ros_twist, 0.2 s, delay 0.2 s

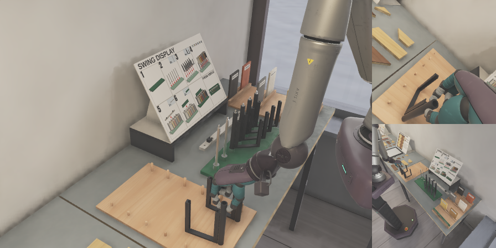R 421 138 141, 5 -1 -100, 97 -22 6, 3, tips 16 34 124, 16 60 125, 7 44 65, -10 41 57, -21 40 52. Base. Camera 393 773 773, 17 -83 -53, -98 -21 1

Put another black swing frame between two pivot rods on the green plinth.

twist: {linear: {x: 0.000, y: 0.000, z: 0.000}, angular: {x: 0.00, y: 0.00, z: 0.00}}
gripper: {position: 0.000}
thumb: {thumb_x: 0.000, thumb_y: 0.000, thumb_z: 0.000}
index: {index_x: 0.000, index_y: 0.000, index_z: 0.000}
middle: {middle_x: 0.000, middle_y: 0.000, middle_z: 0.000}
ring: {ring_x: 0.002, ring_y: 0.008, ring_z: -0.004}
little: {little_x: -0.003, little_y: 0.009, little_z: -0.002}
cmd_vel: {linear: {x: 0.000, y: 0.000}, angular: {z: 0.00}}
